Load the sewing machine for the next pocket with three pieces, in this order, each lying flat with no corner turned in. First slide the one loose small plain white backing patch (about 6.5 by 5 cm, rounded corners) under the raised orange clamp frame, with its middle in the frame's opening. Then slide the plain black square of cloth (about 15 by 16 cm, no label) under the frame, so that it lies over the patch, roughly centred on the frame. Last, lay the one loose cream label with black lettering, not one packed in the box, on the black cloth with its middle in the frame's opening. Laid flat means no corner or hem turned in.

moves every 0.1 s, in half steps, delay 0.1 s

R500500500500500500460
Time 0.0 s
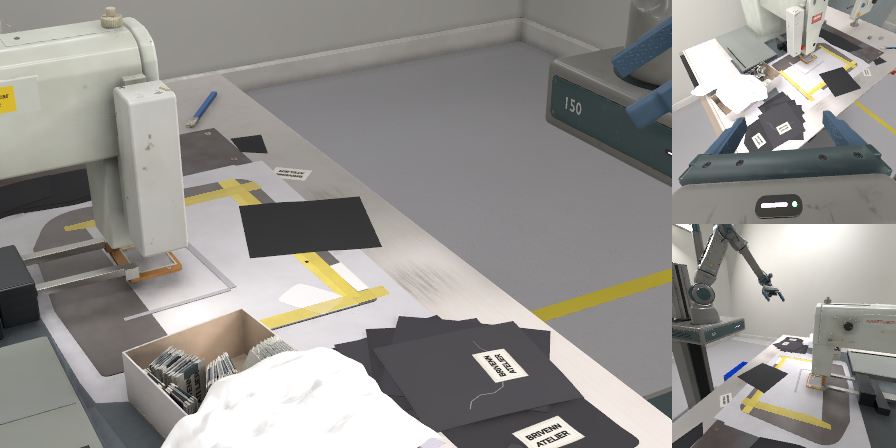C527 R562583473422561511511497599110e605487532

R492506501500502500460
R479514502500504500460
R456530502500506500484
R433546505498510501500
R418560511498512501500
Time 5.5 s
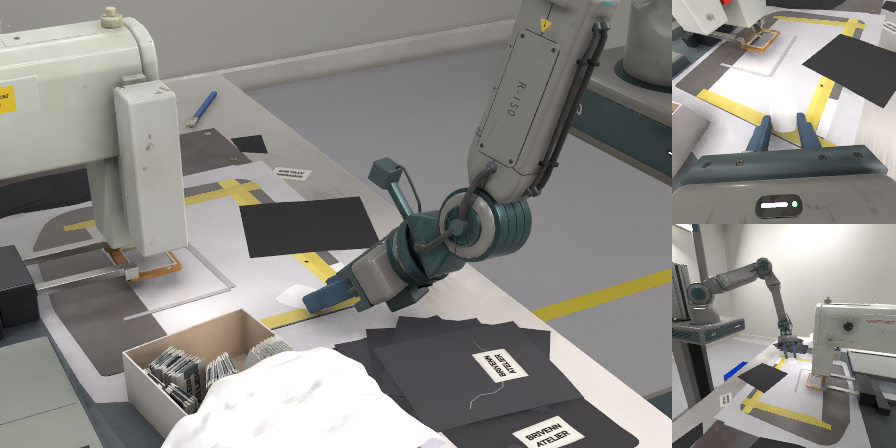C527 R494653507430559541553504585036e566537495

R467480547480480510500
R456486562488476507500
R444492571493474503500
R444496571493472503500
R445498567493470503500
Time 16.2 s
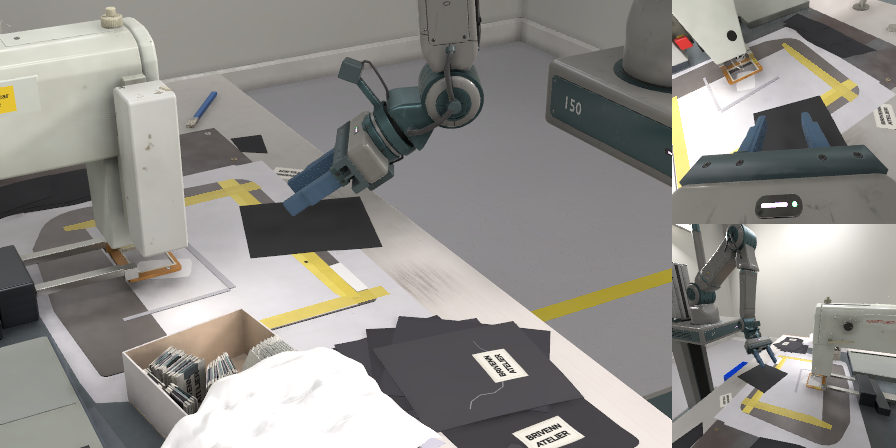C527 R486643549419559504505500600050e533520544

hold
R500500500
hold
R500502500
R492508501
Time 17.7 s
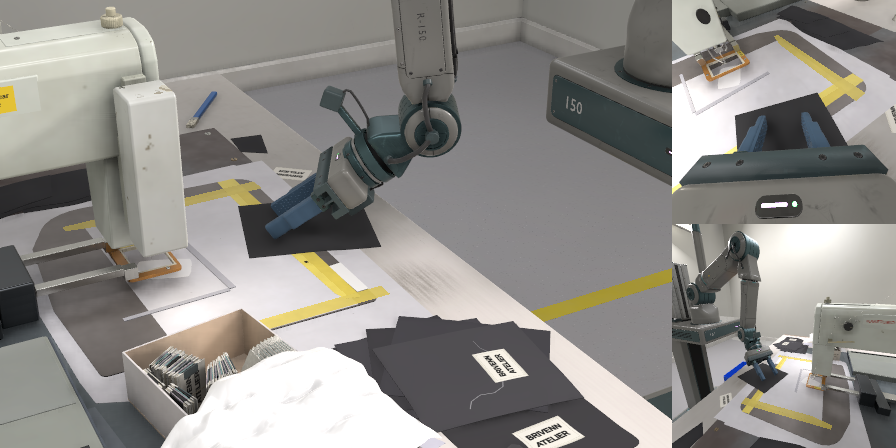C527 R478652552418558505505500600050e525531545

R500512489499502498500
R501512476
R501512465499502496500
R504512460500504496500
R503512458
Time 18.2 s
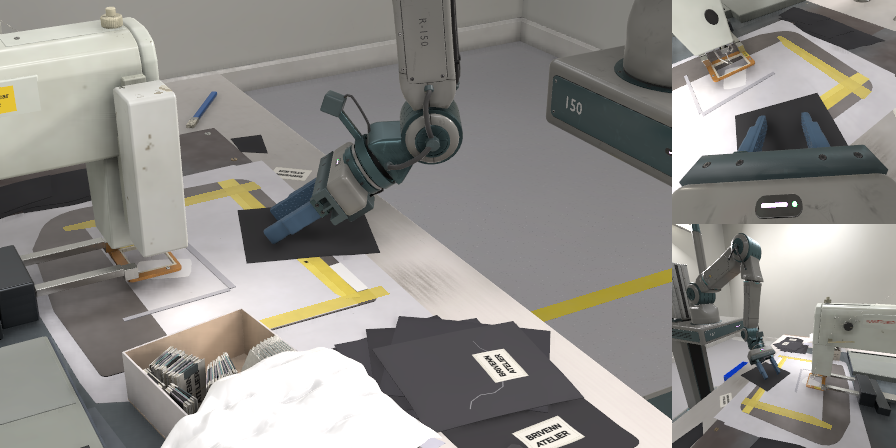C527 R478652548418557506508500600050e526531542

R502512456499504496500
R503510458
R503510458500504496500
R505510457
R505510457499504496500
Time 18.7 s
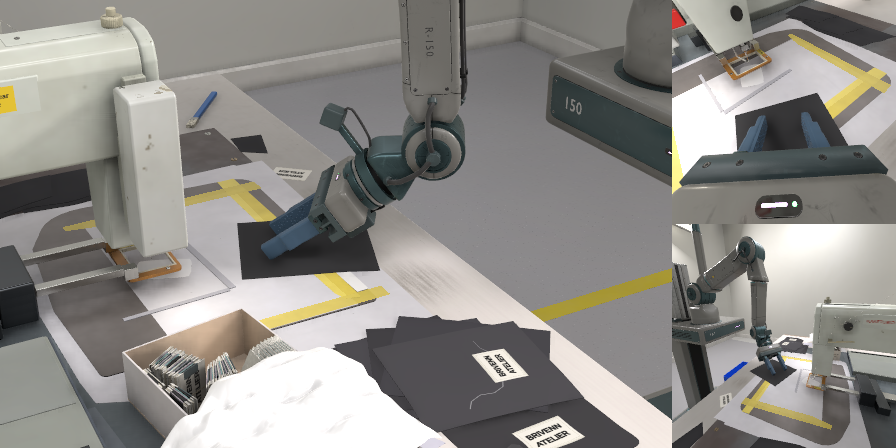C527 R479652538419557509511500599049e530531535

R503510458
R503510458499502496500
R502510463499502496500
R503510469
R503510480499502496500
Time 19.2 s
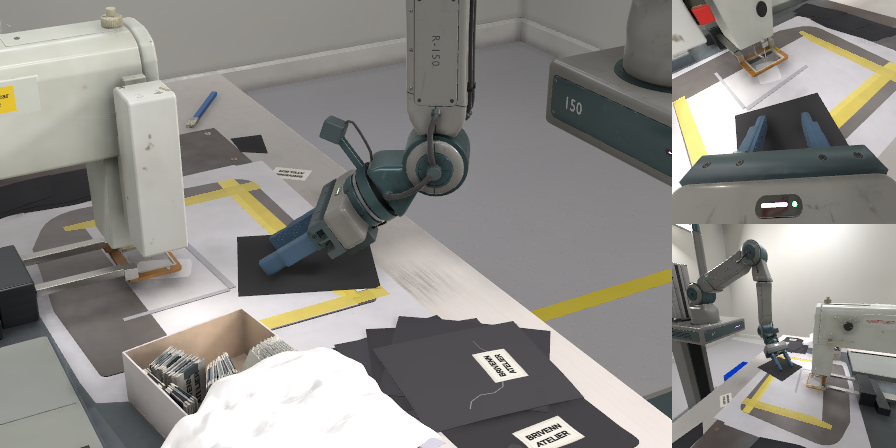C527 R479652528419557511514500599050e533531528

hold
hold
hold
R504498499499500496540
R508488499499498496540
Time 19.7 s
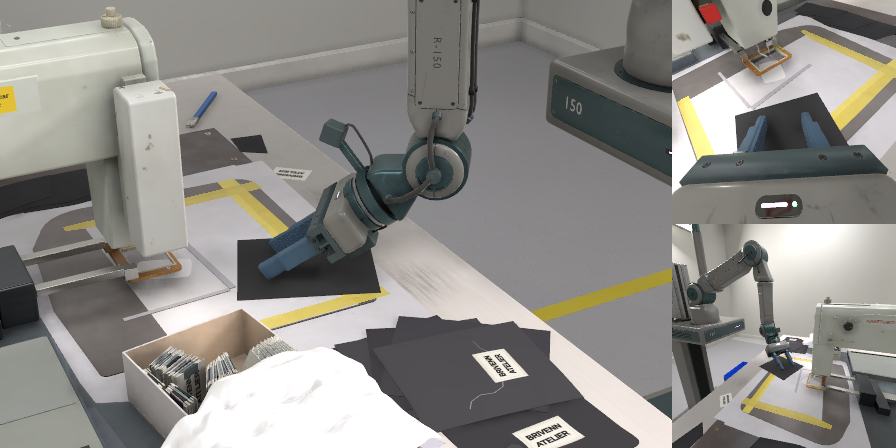C527 R479652527419558512515500599054e534531528

R520478501499490498540
R533476502500480500500
R545480504500474500500
R548482503500472500500
R540488504500478500500
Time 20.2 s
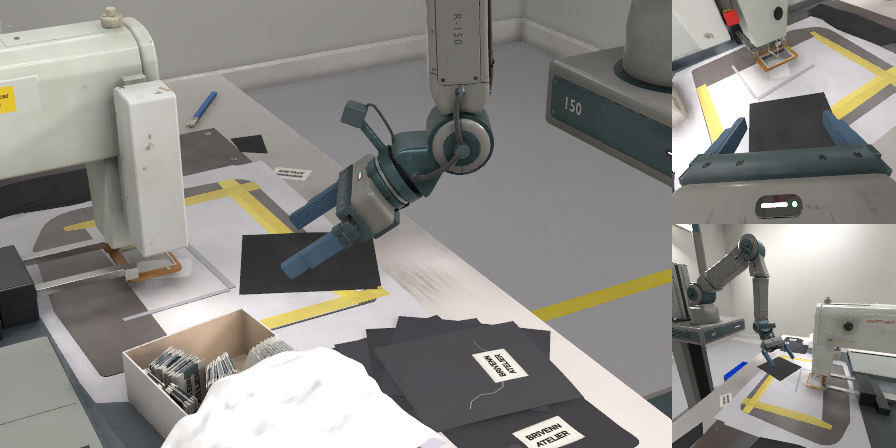C527 R486648527419559500501500600110e535526531

R527492502500484500500
R513496499
R504498500
hold
hold
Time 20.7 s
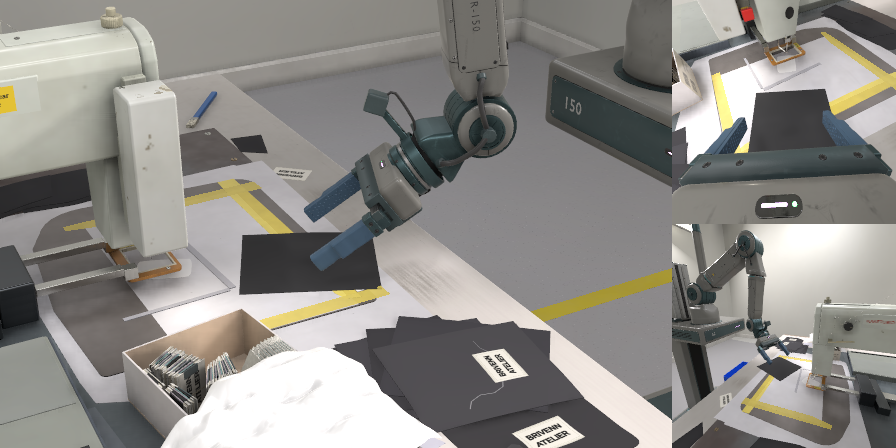C527 R491646528419559493491500600110e536523533

hold
R495510504500502500500
R490520508500504500500
R485528510500506500500
R487530510
R491526506
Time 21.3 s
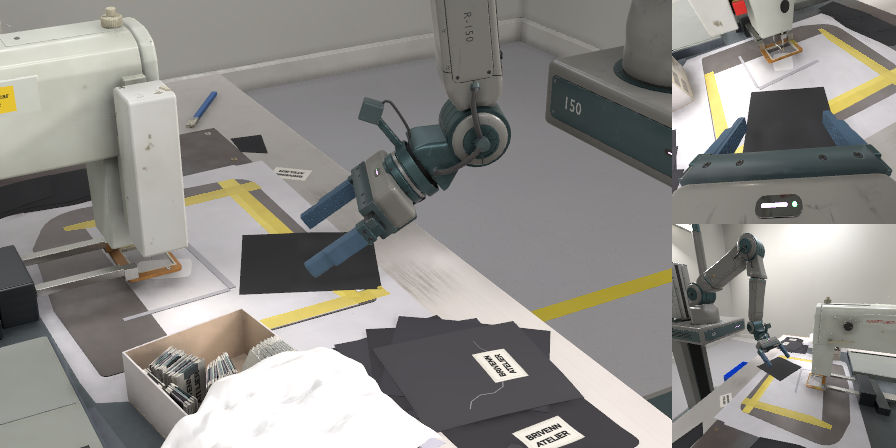C527 R489650529419559495494500600110e533528532

R494520502
R497510499
hold
hold
R500510500499500498490
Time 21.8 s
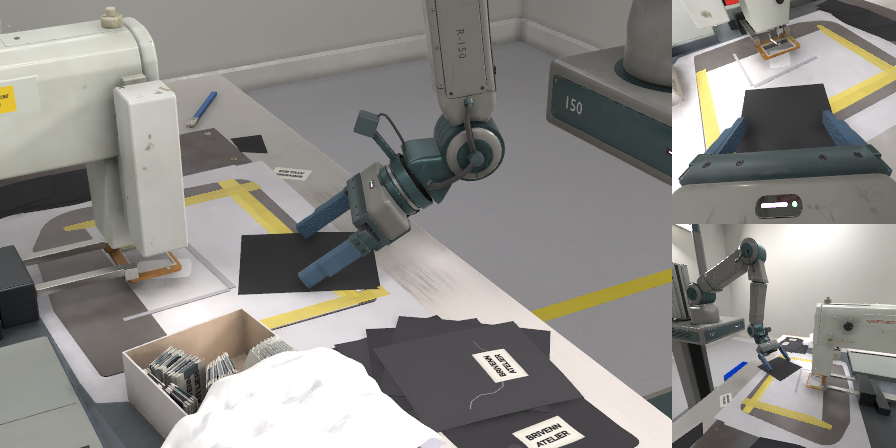C527 R488653530419558495494500600110e532530532

R500510500499500498490
R500510500499500496490
R500510500500500496490
R499510498500500496493
hold
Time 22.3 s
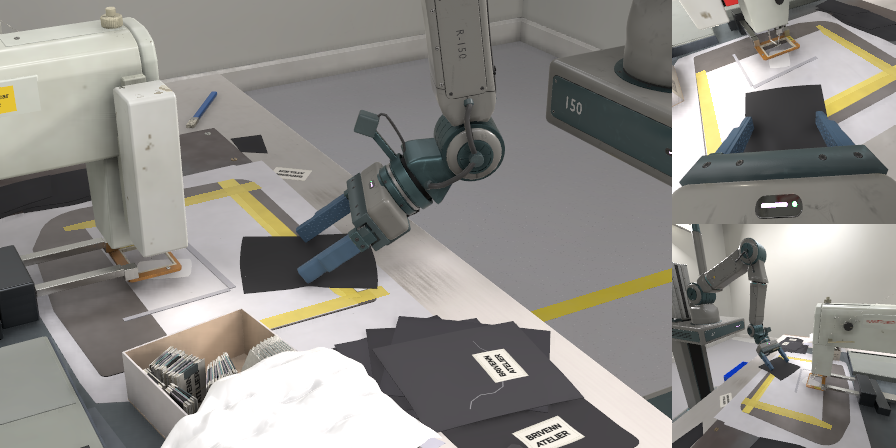C527 R488653530419558495494500600090e532531532

hold
R500510500499500498500
hold
hold
hold
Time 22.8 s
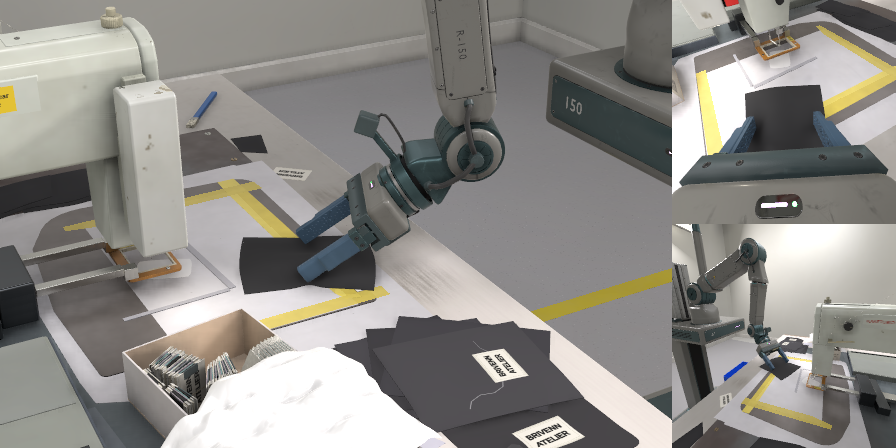C527 R488652530418557495494500600083e531531532

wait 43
R500510496500500496494
R501512491500498496500
R499512487
R499512486499496498500
R489512483
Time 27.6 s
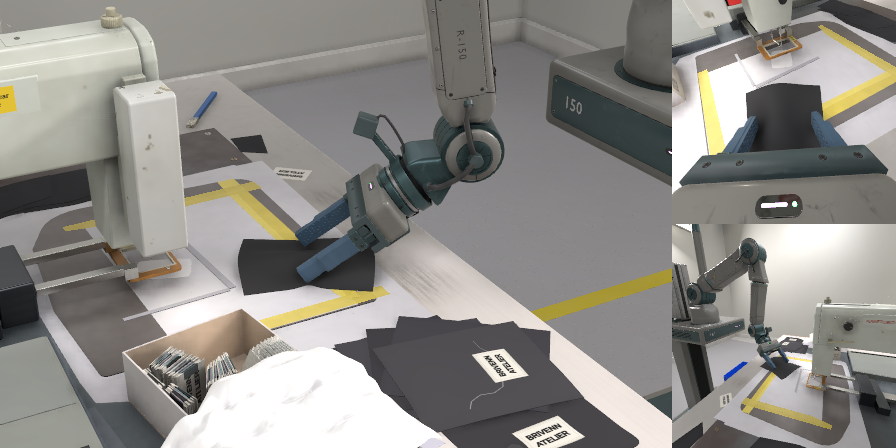C527 R488653528418558495494500600077e532531531

R481514484
R474514484500498496500
R471514488500496496500
R472514500
R474514517500496496500
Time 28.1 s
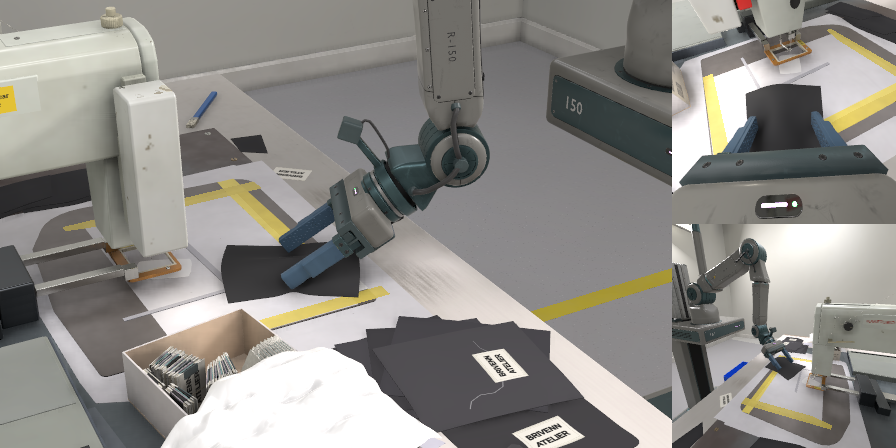C527 R482653525418557493491500600077e531531532

R480514525
R484514526500498496500
R490514519
hold
hold
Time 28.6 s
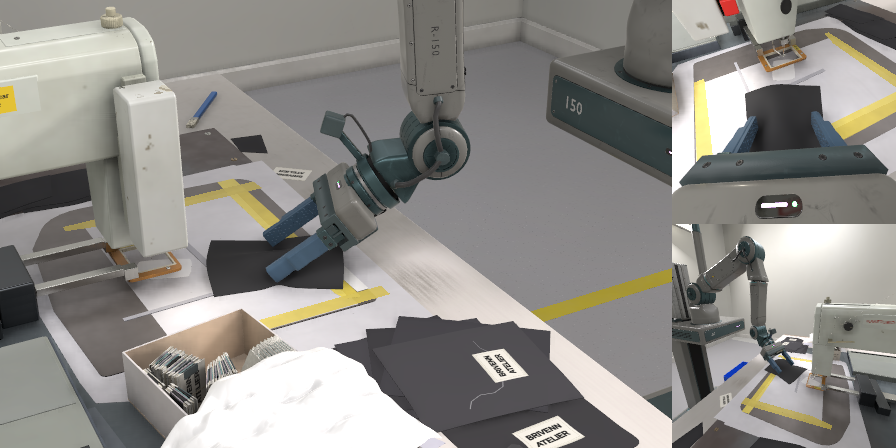C527 R479653529419557491489500599077e530531535

hold
R500514504500500496494
R500512504
R500512504
R500512506
